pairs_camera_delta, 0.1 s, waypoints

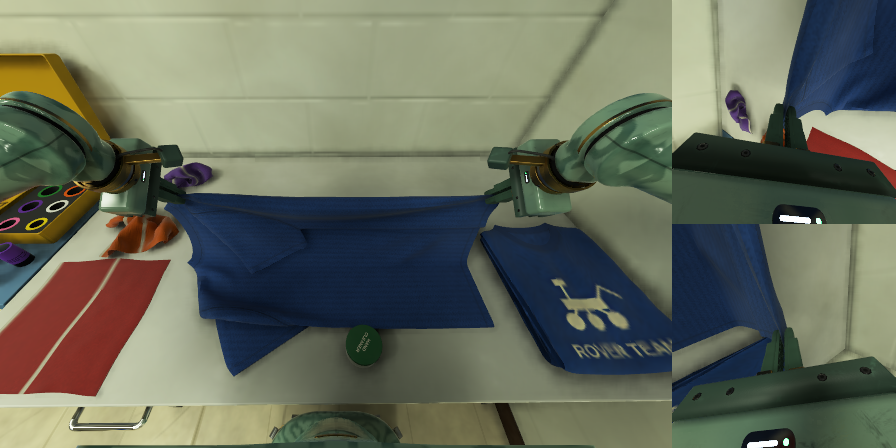R 311 -54 442, 0 15 99, -1 -99 15, 4. L -313 -54 440, -1 16 99, 2 99 -16, 5. Base. Head 0 49. Camera 1301, 0 -66 -75

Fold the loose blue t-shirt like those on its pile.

R: position x=+0 y=-3 z=+23 rotation rx=-0.1 ry=+0.1 rz=+0.0 grip=-2 | L: position x=+0 y=-3 z=+23 rotation rx=-0.2 ry=+0.0 rz=+0.0 grip=-1 | base forward=+0 left=+0 turn_left=+0.0 | head pan=-0.9 tilt=-0.1
